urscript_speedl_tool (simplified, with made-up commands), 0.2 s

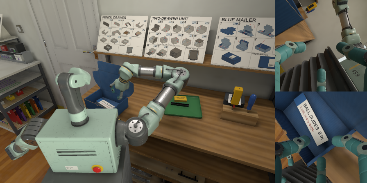R -156 576 897, -36 86 36, 88 44 -18, 43, tips 0 -30 147, 25 15 146, -25 15 146. L -276 658 756, 98 -17 -9, -16 -99 5, 60, tips 0 38 146, 33 -19 147, -33 -19 146. Base. Camera 738, -2 53 84, 100 4 0

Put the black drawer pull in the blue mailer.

right: speedl(in_tool([-0.021, 0.151, -0.081, -0.06, -0.01, -0.23]), a=5)
right: rq_move(176)
right: set_thumb([0.000, 0.000, 0.000])
right: set_index([0.000, 0.000, 0.000])
right: set_middle([0.000, 0.000, 0.000])
left: speedl(in_tool([0.000, 0.000, 0.002, 0.00, 0.00, 0.00]), a=5)
left: rq_move(146)
left: set_thumb([0.000, 0.000, 0.000])
left: set_index([0.000, 0.000, 0.000])
left: set_middle([0.000, 0.000, 0.000])
set_base([0.000, 0.000, 0.00])
